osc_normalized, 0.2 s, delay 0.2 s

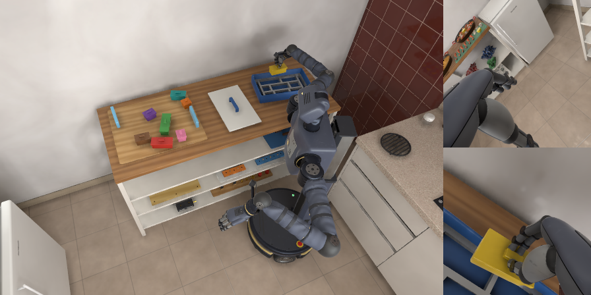R 89 -829 147, 0 0 -100, 33 -94 0, 10, tips 14 35 123, 24 60 125, 6 61 125, -10 43 56, -22 42 51. L 419 412 242, 0 0 -100, -99 -15 0, 96, tips 15 12 123, 21 -106 124, 4 -106 125, -13 -107 122, -28 -104 102. Base. Camera 480 1014 1572, 0 -61 -79, -100 -2 1

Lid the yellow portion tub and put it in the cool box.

[0.006, 0.002, 0.000, 0.000, 0.000, 0.000, 1.00, 0.000, 0.000, 0.000, 0.000, 0.000, 0.000, 0.000, 0.000, 0.000, 0.000, 0.000, 0.000, 0.000, 0.000, 0.000, -0.004, 0.008, 0.002, 0.000, 0.000, 0.000, -1.00, 0.000, 0.000, 0.000, 0.000, 0.000, 0.000, 0.000, 0.000, 0.000, 0.000, 0.000, 0.000, 0.000, 0.000, 0.000, -0.002, 0.000, -0.028]
